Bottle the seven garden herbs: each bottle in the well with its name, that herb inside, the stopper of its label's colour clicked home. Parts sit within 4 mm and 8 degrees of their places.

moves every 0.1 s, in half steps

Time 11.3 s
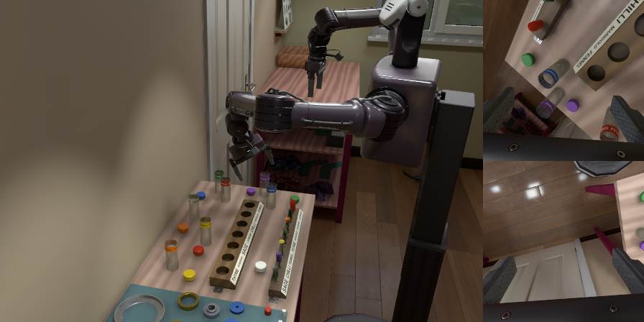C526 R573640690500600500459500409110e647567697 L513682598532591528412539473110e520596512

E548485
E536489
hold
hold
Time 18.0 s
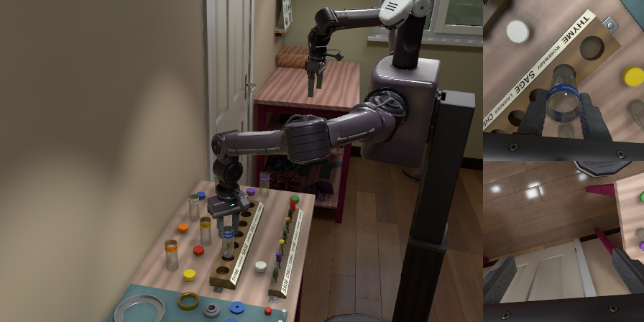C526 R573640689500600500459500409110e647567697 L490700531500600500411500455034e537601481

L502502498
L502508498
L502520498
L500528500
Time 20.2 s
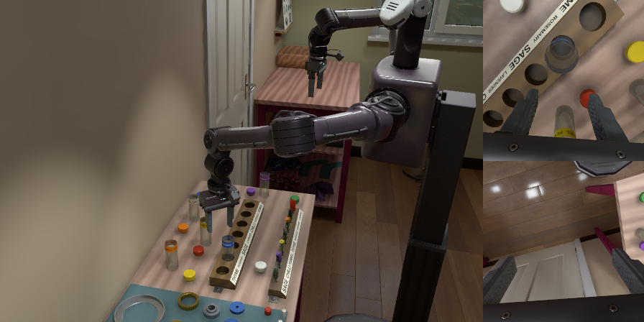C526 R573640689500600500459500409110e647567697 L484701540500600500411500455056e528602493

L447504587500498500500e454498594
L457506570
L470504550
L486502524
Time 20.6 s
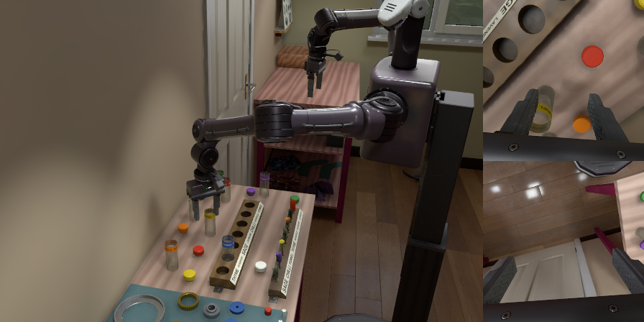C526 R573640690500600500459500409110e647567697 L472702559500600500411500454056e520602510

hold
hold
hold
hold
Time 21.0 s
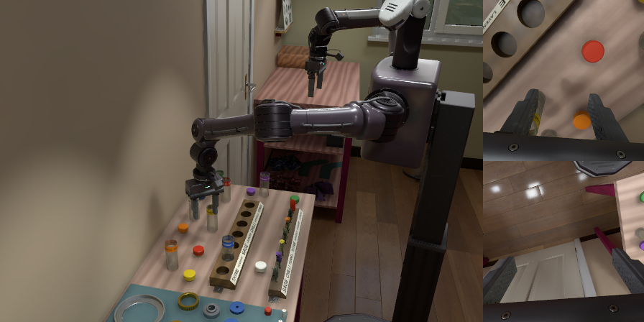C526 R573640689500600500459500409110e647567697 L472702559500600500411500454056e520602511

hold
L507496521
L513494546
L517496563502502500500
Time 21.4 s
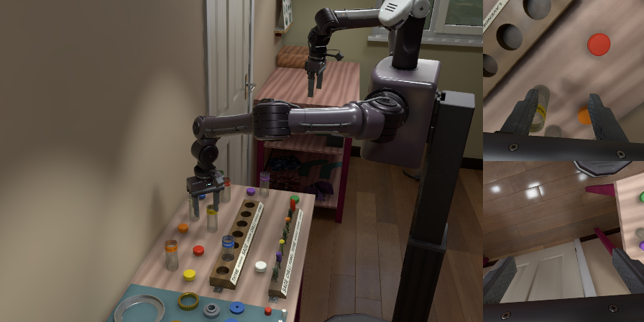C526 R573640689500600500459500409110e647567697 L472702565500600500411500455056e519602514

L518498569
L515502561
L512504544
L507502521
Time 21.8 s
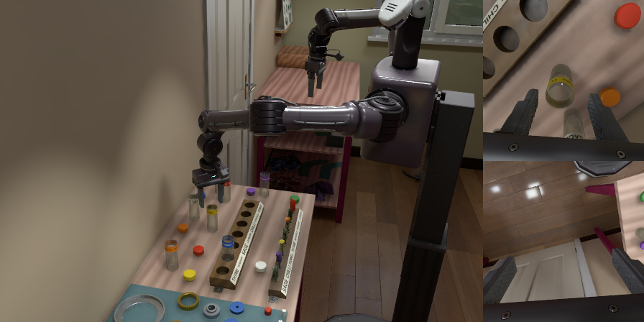C526 R573640690500600500459500409110e647567697 L475702577500600500411500455056e517604523

hold
hold
L503498496
hold
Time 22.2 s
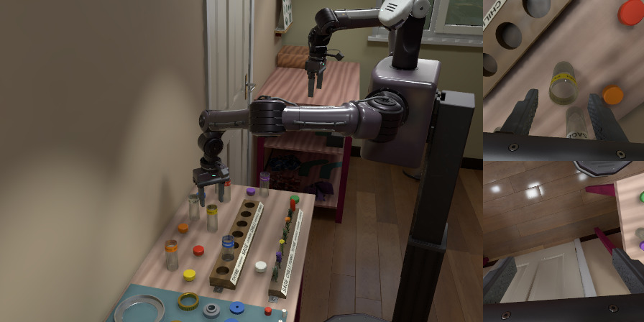C526 R573640689500600500459500409110e647567697 L476702579500600501411500455056e517604523

hold
L502520498e499504518
L502540498498500500500e494516523
L502540498
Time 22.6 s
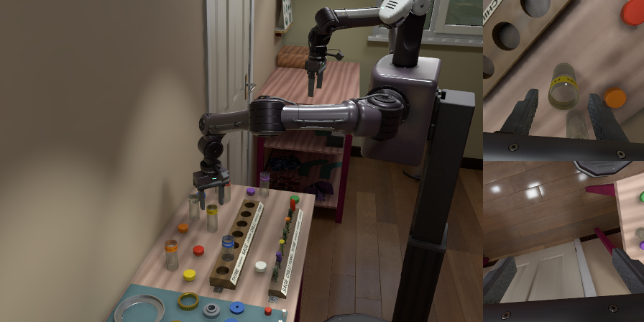C526 R573640690500600500459500409110e647566697 L476705579500600500411500455056e517605525

L503532496
L502514498
hold
hold
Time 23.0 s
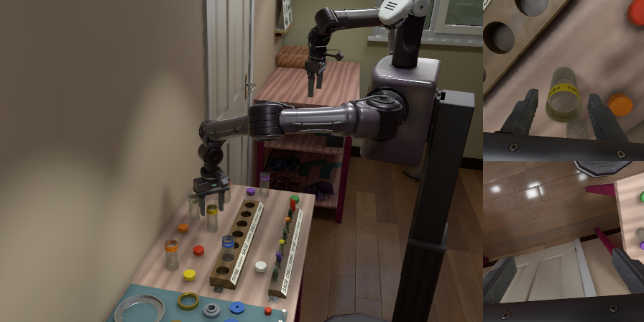C526 R573640690500600500459500409110e647567697 L476711579500600500411500455056e517608526

hold
L500498498500500502460
L500498498500500502460
L502498498500500500460
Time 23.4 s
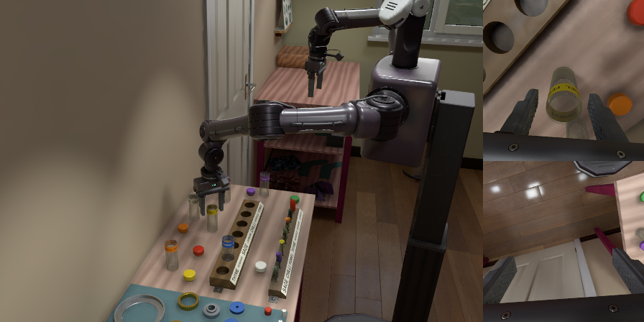C526 R573640690500600500459500409110e647567697 L476711579499600500411499455055e517608526

L502498498500500500460
L502500498500500500460
hold
L506496499
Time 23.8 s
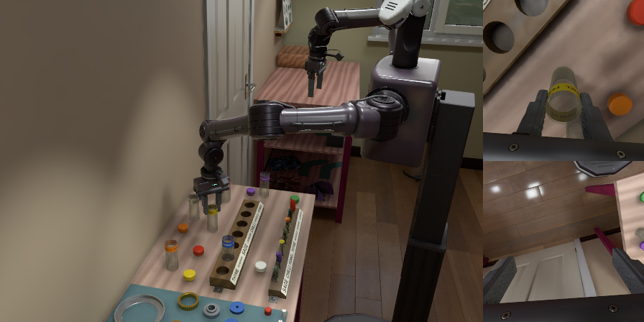C526 R573640690500600500459500409110e647567697 L476711579500600500411500455035e517608526

L519480511
L534462527
L554456542
L569458553
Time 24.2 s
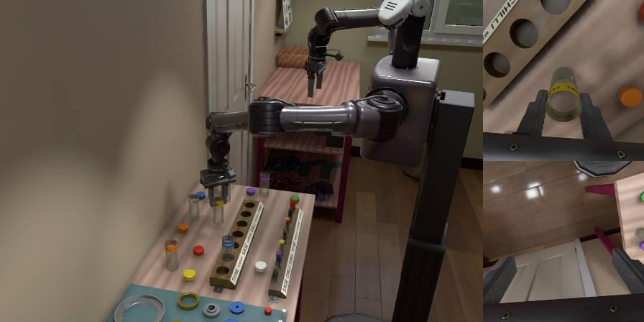C526 R573640689500600500459500409110e647567697 L483705585500600500411499455035e517605526

L576468560e498486526
L578480562e499492536
L574490562e499500544
L569496555e500504540
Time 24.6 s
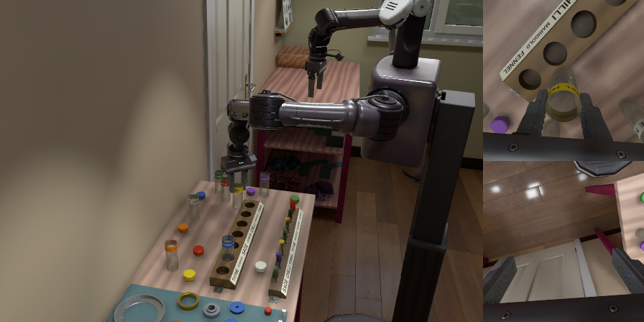C526 R574641690500600500459500409110e647567697 L499700599499600499411499455035e517603532

L556500543e501506536
L540502528e500508526
L520502513e501504518
L508502501
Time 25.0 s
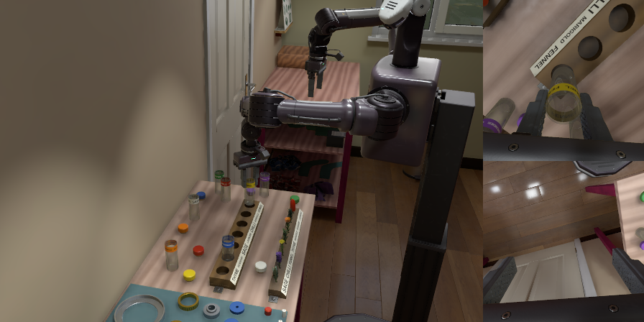C526 R574641690500600500459500409110e647567697 L508701606500600499411499455035e517604538

L502498498502498500500
hold
hold
hold
hold
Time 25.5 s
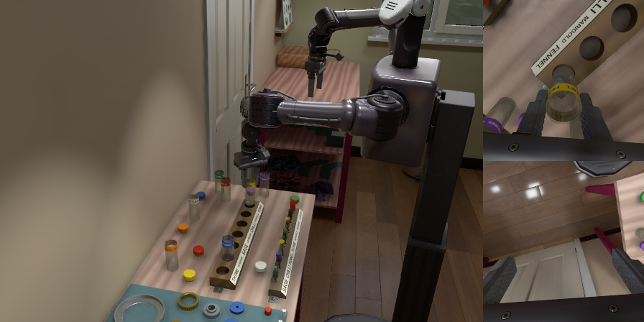C526 R573640690500600500459500409110e647567697 L508700606499600500411500454035e517604538

L501498496
L499500494
hold
hold
hold
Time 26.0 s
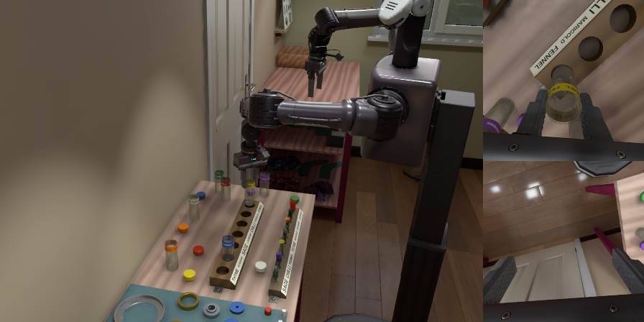C526 R573640690500600500459500409110e647567697 L508701606499600500411500455035e517604537

L504500499
L504506501500500498500
L502518500
L500526498
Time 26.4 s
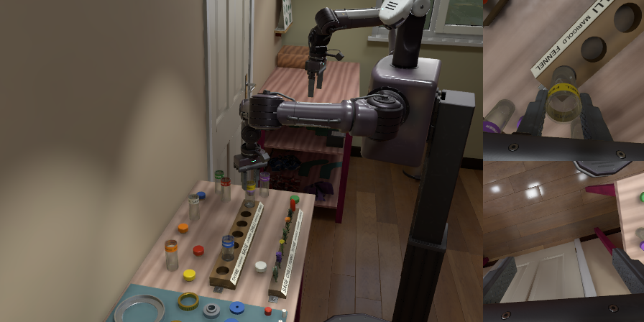C526 R573640690500600500459500409110e647567697 L508704606501600500411500455035e517606538

L501530496
L503536496
L503538496
hold
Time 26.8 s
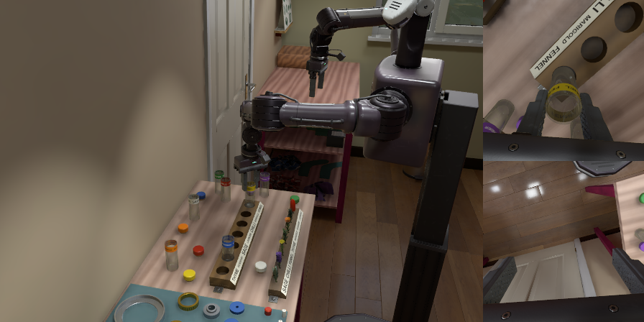C526 R574640689500600500459500409110e647566697 L508704606500600501411500454035e517607538

hold
L496502501500500500500
R498500500
hold
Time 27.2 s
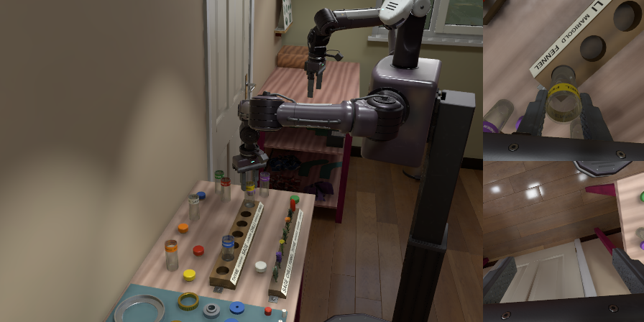C526 R573641690500600500459500409110e647567697 L507704606501600500411501455035e517607539

hold
hold
hold
L500488500
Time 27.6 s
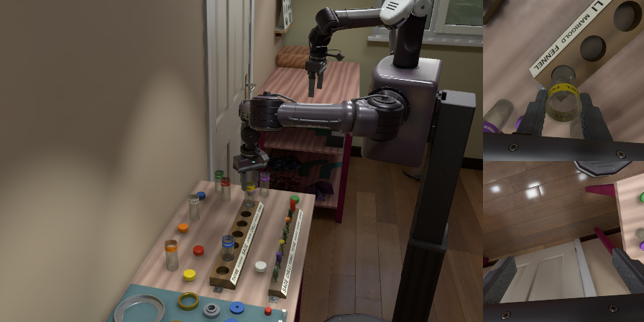C526 R574640689500600500459500409110e647567697 L508704606500600500411500455035e517607538

L500478500
L500482498
hold
hold
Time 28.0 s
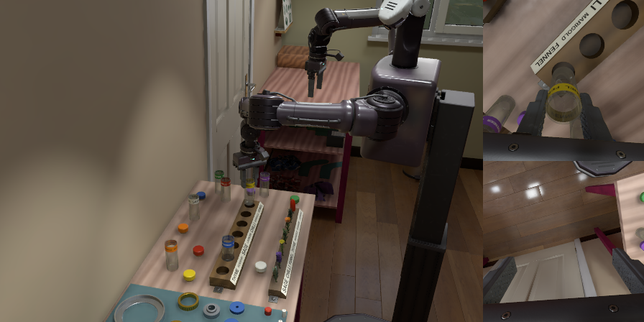C526 R574641690500600500459500409110e647567697 L507701607500600501411500455035e517605537

hold
hold
hold
hold
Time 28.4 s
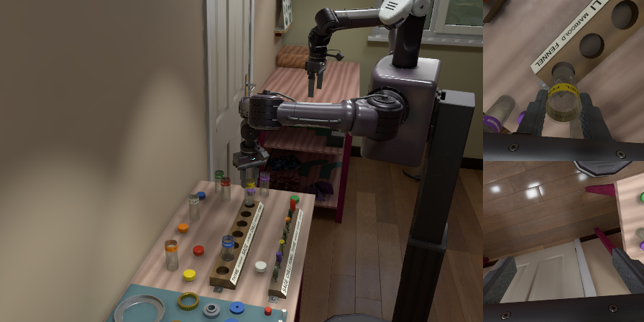C526 R574641690500600500459500409110e647567697 L507701607500600501411500455035e517605537

L501498496
hold
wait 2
L505502495498500500500
L507508495
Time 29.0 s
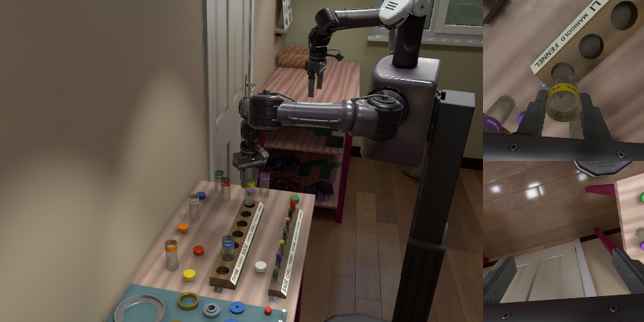C526 R574641690500600500459500409110e647567697 L508701606500600501411500455035e517605537

L505518497498500500500
L503522496
L503514496
hold
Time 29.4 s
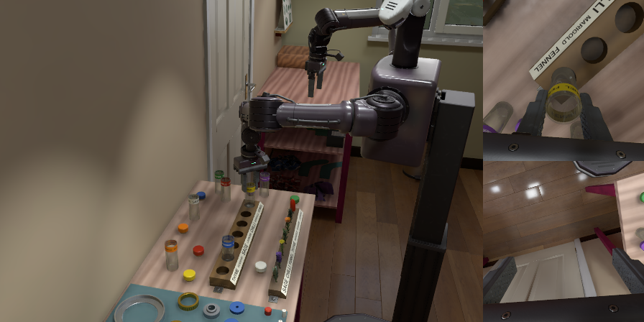C526 R574641690500600500459500409110e647567697 L508705606500600499411500455035e517607539

hold
hold
L501498496
hold
L501498496
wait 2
L503512496
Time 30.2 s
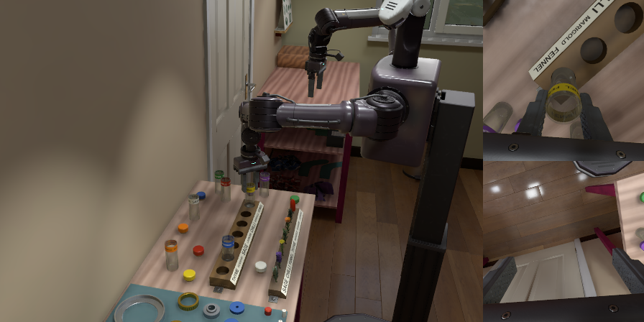C526 R573641690500600500459500409110e647567697 L508705606500600500411500455035e517607538

L502526498
L502520498
L500506498502500500500
hold
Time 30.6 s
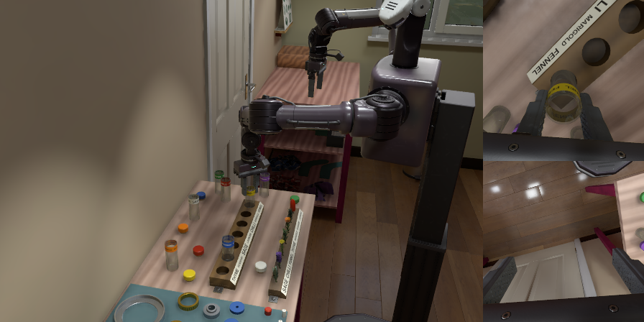C526 R574641690500600500459500409110e647567697 L508708606500600500411500455035e517609539

hold
L501502496500500500521
hold
hold
hold
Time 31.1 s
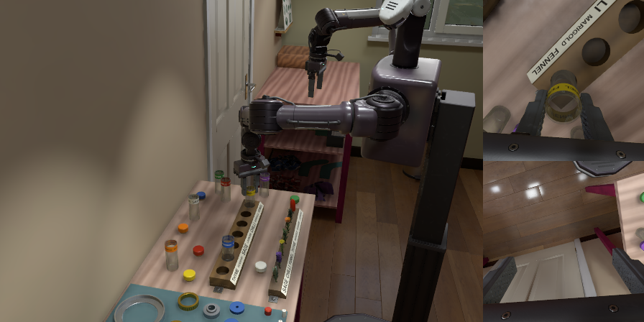C526 R574641690500600500459500409110e647567697 L508709606500600500411500455044e517609539

hold
L500498498
L500492500
L495470505
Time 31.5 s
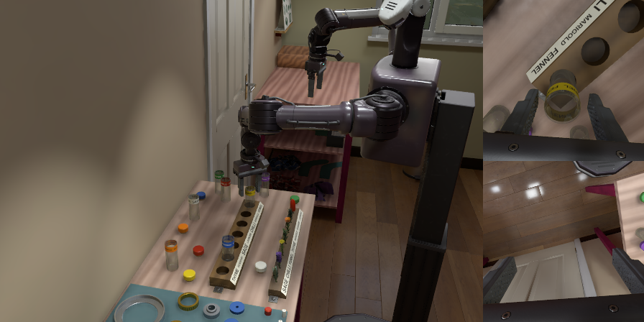C526 R573641690500600500459500409110e647567697 L508708606500600500411500455056e517609539

L483450516e500472516
L458460538e505476547
L437480557
L430496564
